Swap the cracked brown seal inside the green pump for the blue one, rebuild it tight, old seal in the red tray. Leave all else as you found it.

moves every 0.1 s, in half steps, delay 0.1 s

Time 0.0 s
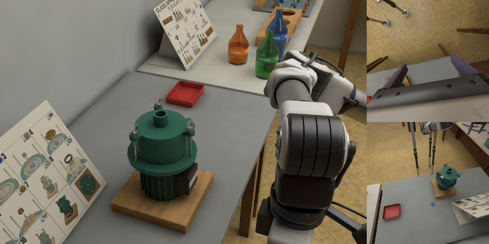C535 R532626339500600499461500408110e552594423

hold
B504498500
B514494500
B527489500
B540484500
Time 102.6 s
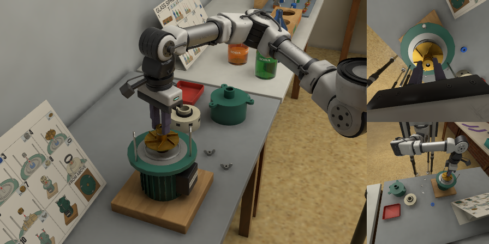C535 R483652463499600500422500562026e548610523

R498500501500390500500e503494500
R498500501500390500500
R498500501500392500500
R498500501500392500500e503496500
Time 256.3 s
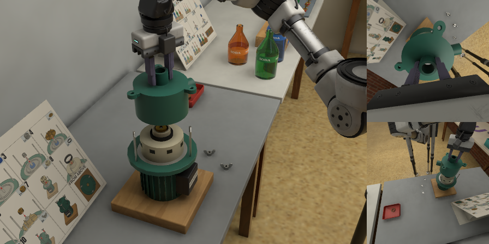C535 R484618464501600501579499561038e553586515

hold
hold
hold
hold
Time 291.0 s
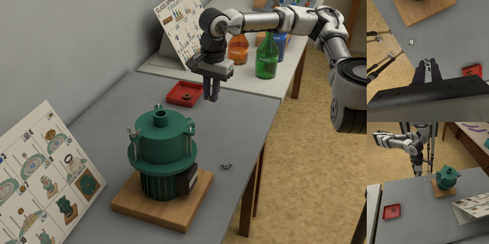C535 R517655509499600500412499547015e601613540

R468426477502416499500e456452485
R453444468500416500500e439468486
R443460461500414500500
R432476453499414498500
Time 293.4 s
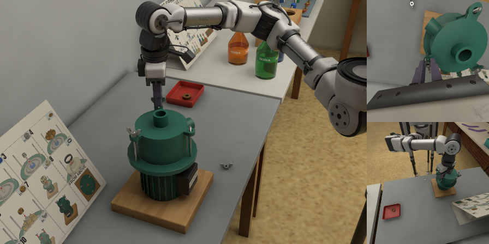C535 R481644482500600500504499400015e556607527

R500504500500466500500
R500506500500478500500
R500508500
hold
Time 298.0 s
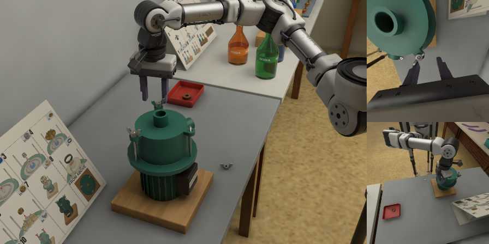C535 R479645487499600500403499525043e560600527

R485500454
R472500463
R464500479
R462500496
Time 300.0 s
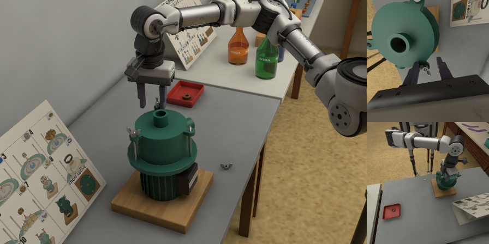C535 R476645479499600500403499524044e554599523

R465500514
R474500529
R486502541
R499502546
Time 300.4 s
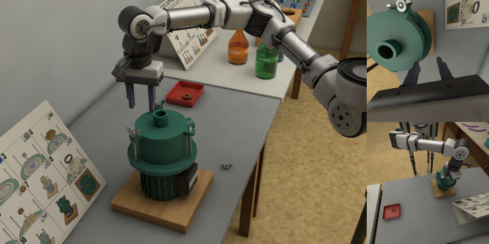C535 R470645480499600500403499524044e550600521

R514500545
R526500535
R537500522
R538500504
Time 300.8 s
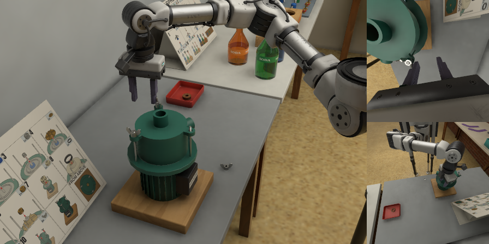C535 R472645489499600500403499525043e554601524

R535500486
R527500472
R516500461
R501498454
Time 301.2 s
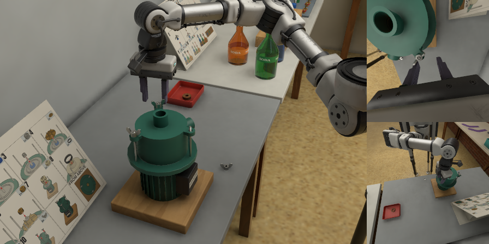C535 R479646487499600500403499525043e560600527

R487500452
R474500462
R463500478
R462500496
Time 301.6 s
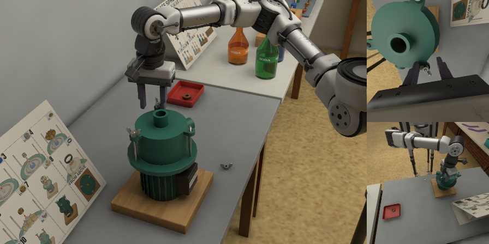C535 R477646479499600500403499524044e555600524

R462500513
R470502530
R481502542
R499502548
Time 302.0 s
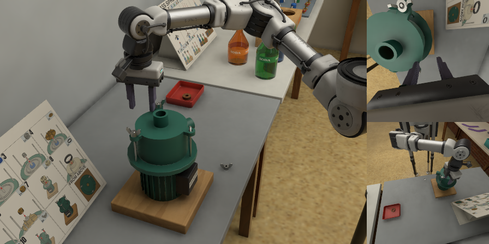C535 R470646480500600500403500524044e550601521

R514500549
R520500547
R524500542
R532500526
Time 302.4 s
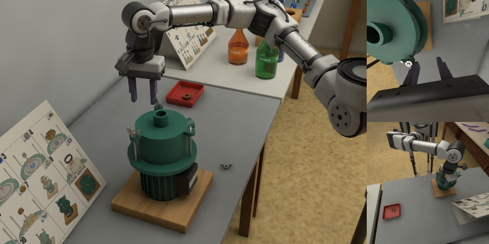C535 R471646489499600499403499525043e554601524

R547500512
R546500488
R534500459
R517502450
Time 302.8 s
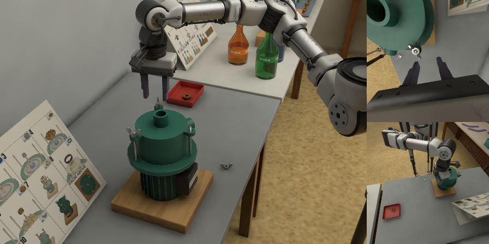C535 R480646491499600500403499525044e562601528

R500502457
R492500473
R494500489
hold
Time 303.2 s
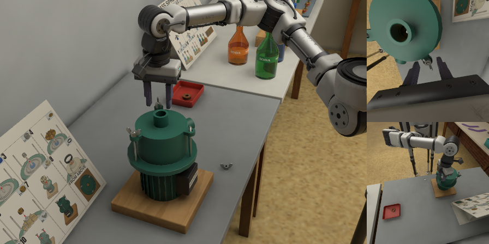C535 R481646483499600500403499524044e559600526

R500500500
hold
R500500500500500500495
hold
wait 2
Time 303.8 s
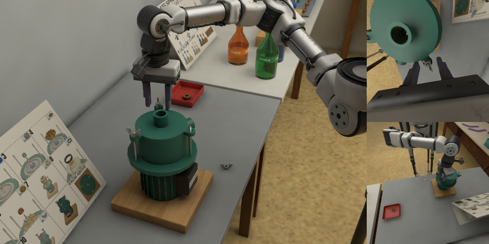C535 R481646482499600500403499524043e559600526

R500500500500500500495
hold
R500500500500500500495
hold
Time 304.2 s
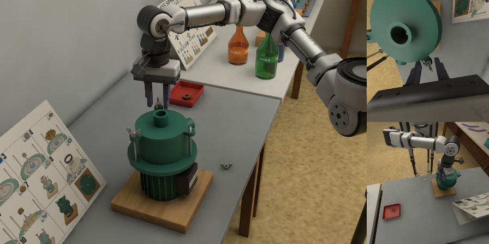C535 R481646482499600500403499524029e559600526

R500500500500500500495
hold
R500500500500500500495
hold
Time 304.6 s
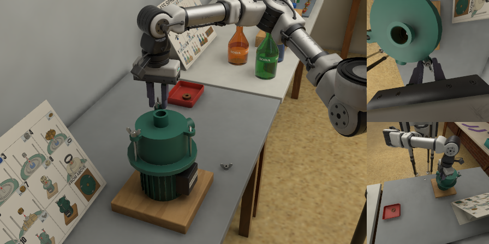C535 R481646482499600500403499524019e559600526

R500500500500500500495
hold
R500500500500500500495
hold
R500500500500524500500
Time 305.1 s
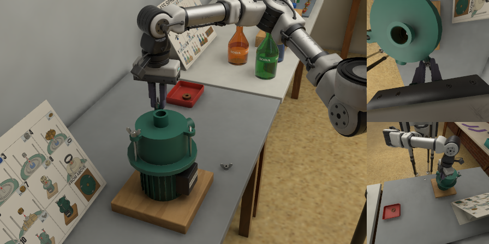C535 R481646482499600500403499524014e559600526

R500500500500564500500e502496499
R500500500498594501500e502496499
R500500500498604501500
R500500500501604502500e500500500
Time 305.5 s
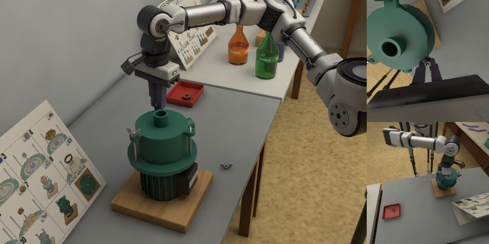C535 R481646482499600500426500567014e559599526

R500500500503604500500
R500500500500604500500e496506501
R500500500501606502500e498504501
R500500500501582502500
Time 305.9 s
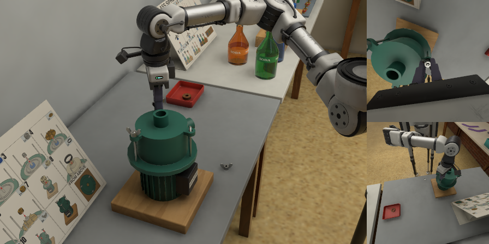C535 R481646482500600500493500600014e559598526

R500500500500542500500
hold
hold
R500500500501502502532
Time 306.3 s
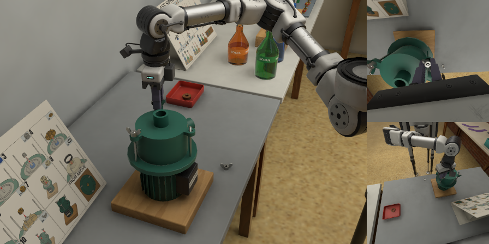C535 R481646482500600500520500598014e559598526

hold
hold
hold
hold
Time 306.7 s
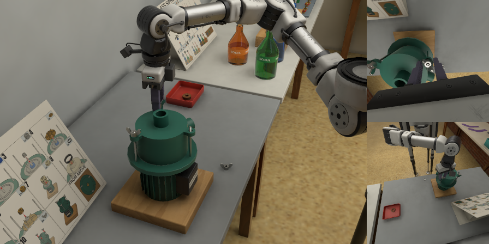C535 R481646482499600501521499598043e559598526

hold
hold
hold
R500482500
R504462502500496500500
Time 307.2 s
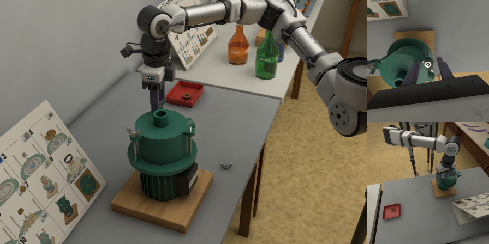C535 R481646482499600501521499598046e560598526

R521450504500478500500
R542452509499456498500
R561470511499434498500
R574492515500420500500
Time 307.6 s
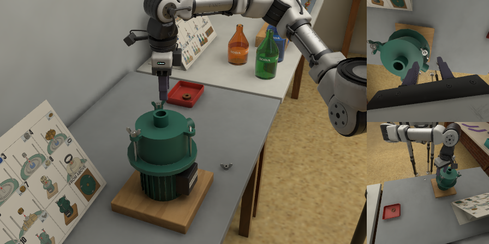C535 R487636483499600500499500600046e563595526

R579502515502414499500
R579502515502414499500
R579504515499414498500e564530529
R579506515499412498500e572518523
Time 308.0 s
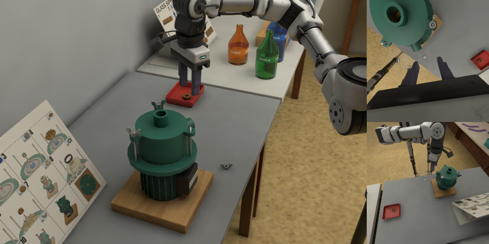C535 R506636487498600500434499575046e579603535

R576510515502412499500e575508516
R570518513502414499500e574506512
R561528511499414498500e570506507
R554538509499412498500e562512506
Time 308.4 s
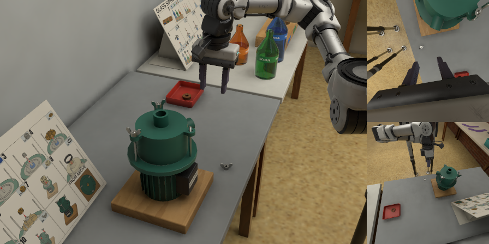C535 R519639490498600500404498528046e591604537

R546548508500412497500e555514506
R538560507502414499500e542532509
R527576502500414500500e521564514
R517590502499414498500e506586518
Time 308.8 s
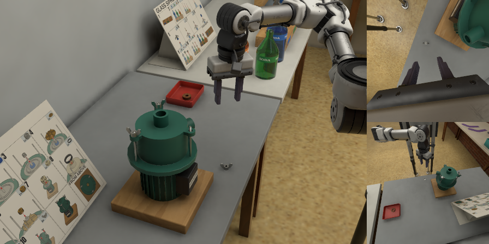C535 R528651491499600500406499465046e603608539

R508600501500414497500e499588516
R502606499502412499500
R500610497501412502500
R499610498500414500500
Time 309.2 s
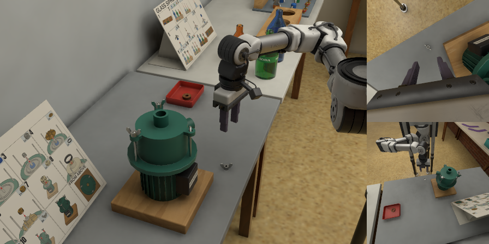C535 R530673492500600499447499415046e603627542

R502604499500422500500
R502596499500436500500
R499574498501462502500
R499548498
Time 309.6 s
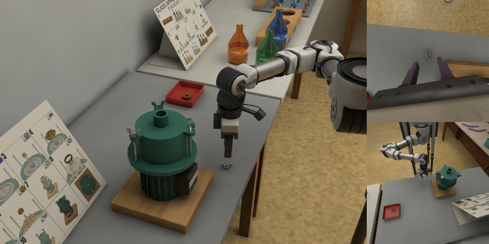C535 R530695492501600499496499400046e605641542

R500522500
R500506500500500500500
hold
hold
R500510500
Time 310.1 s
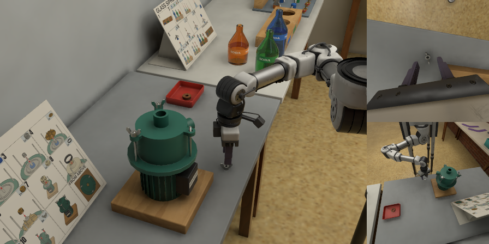C535 R530699491501600499498499400046e605644541

R500524500
R500534500e503520498
R500538500e502524496
R500534500e502522496
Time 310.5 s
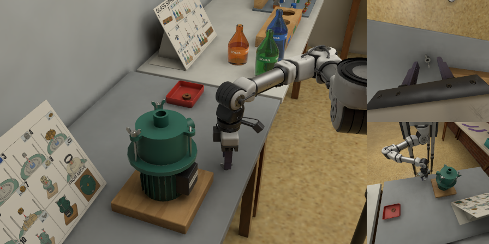C535 R530704491501600499498499400046e605646541

R500526500
R500514500
R500506500
hold
